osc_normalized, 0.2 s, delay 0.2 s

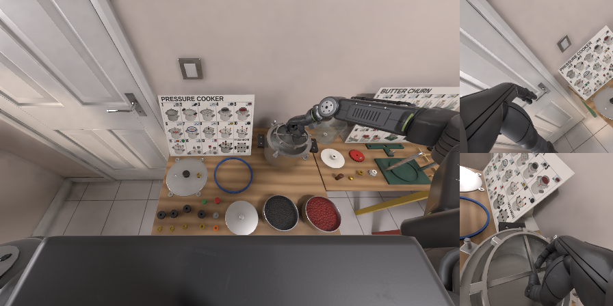R 547 -274 158, -22 0 -98, 77 61 -17, 5, tips 14 26 90, 15 49 91, 5 38 53, -8 36 47, -18 35 43. L 304 442 543, 0 0 -100, -100 0 0, 81, tips 13 11 103, 20 -89 104, 5 -90 105, -9 -33 56, -18 -32 51. Base. Head 0 58. Camera 122 0 695, 53 0 -85, 0 -100 0

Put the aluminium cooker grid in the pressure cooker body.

[0.012, 0.020, -0.100, -0.001, 0.001, -0.013, 1.00, 0.000, 0.000, 0.000, 0.000, 0.000, 0.000, 0.000, 0.000, 0.000, 0.000, 0.000, 0.000, 0.000, 0.000, 0.000, 0.000, 0.000, 0.000, 0.000, 0.000, 0.000, -1.00, 0.000, 0.000, 0.000, 0.000, 0.000, 0.000, 0.000, 0.000, 0.000, 0.000, 0.000, 0.000, 0.000, 0.000, 0.000, 0.000, 0.000, 0.000, 0.000, 0.000]
